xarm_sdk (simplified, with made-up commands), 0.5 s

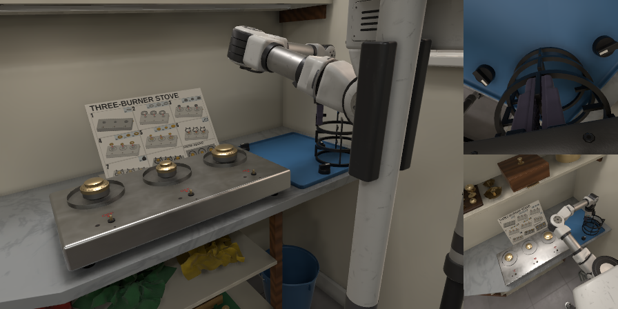R 675 -271 968, 0 1 -100, 75 -66 -1, 5. Base. Camera -147 518 1269, 83 -44 -35, -48 -87 -6
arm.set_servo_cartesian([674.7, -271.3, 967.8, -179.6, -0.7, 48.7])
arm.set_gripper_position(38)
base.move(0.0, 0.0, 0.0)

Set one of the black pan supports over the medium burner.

arm.set_servo_cartesian([674.6, -271.9, 978.0, -179.7, 0.4, 48.7])
arm.set_gripper_position(2)
base.move(-0.2, -0.1, 0.0)
